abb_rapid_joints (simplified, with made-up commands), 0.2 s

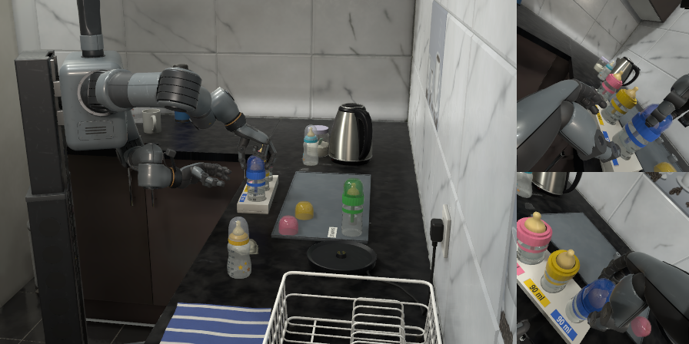R joints 81 78 -97 139 39 -67 99, 497 -135 140, -1 2 -100, 100 -7 -1, 52, tips 16 12 123, 27 81 125, 6 79 124, -14 43 56. L joints 11 7 -74 113 112 102 -26, 403 -93 87, 90 -34 -26, -36 -93 0, 64, tips 17 -6 124, 27 -87 125, 6 -87 125, -13 -40 67. Torso joints 718. Base. Camera 137 -1927 727, 19 93 -32, 98 -20 -1
T_ROB_R: MoveAbsJ [80.8,77.6,-97.1,139.1,39.0,-66.6,99.4], v10, fine, tool0;
T_ROB_R: g_MoveTo 51.7;
T_ROB_R: Set_thumb [15.8,12.1,123.3];
T_ROB_R: Set_index [26.7,81.3,124.8];
T_ROB_R: Set_middle [5.6,79.2,124.2];
T_ROB_R: Set_ring [-13.6,43.2,56.2];
T_ROB_L: MoveAbsJ [11.4,6.7,-74.0,112.9,111.9,101.7,-26.2], v10, fine, tool0;
T_ROB_L: g_MoveTo 64.3;
T_ROB_L: Set_thumb [16.9,-6.2,123.9];
T_ROB_L: Set_index [27.2,-86.9,124.9];
T_ROB_L: Set_middle [5.6,-87.1,125.0];
T_ROB_L: Set_ring [-13.1,-40.2,66.7];
Set_torso [718.0];
Set_base [0.0,0.0,0.0];

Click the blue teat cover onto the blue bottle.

T_ROB_R: MoveAbsJ [81.8,78.4,-96.0,139.9,41.0,-67.2,98.5], v60, fine, tool0;
T_ROB_R: g_MoveTo 67.7;
T_ROB_R: Set_thumb [16.8,3.6,123.3];
T_ROB_R: Set_index [27.7,90.7,124.8];
T_ROB_R: Set_middle [5.6,89.2,124.2];
T_ROB_R: Set_ring [-13.6,40.7,61.2];
T_ROB_L: g_MoveTo 64.1;
T_ROB_L: Set_thumb [17.0,-5.9,124.0];
T_ROB_L: Set_index [27.3,-86.8,125.0];
T_ROB_L: Set_middle [5.6,-87.8,125.0];
T_ROB_L: Set_ring [-13.2,-40.2,66.9];
